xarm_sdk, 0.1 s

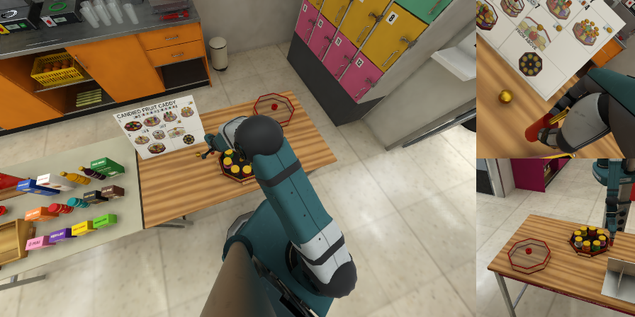R 205 593 145, -7 3 -100, 37 93 0, 10, tips 15 29 124, 15 64 125, 6 45 63. Base. Head 40 66. Camera -14 212 927, 31 26 -91, 64 -77 0
arm.set_servo_cartesian([204.7, 592.9, 145.0, 179.8, -4.6, 158.5])
arm.set_gripper_position(93)
arm.move_thumb(15.3, 29.0, 124.3)
arm.move_index(15.4, 63.8, 125.4)
arm.move_middle(6.5, 45.1, 63.3)
base.move(0.0, 0.0, 0.0)
head.move(40.1, 65.9)

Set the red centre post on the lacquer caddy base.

arm.set_servo_cartesian([236.9, 548.1, 144.8, 180.0, -4.1, 154.7])
arm.set_gripper_position(0)
arm.move_thumb(16.2, 42.4, 120.4)
arm.move_index(17.3, 51.5, 121.9)
arm.move_middle(6.5, 45.1, 63.2)
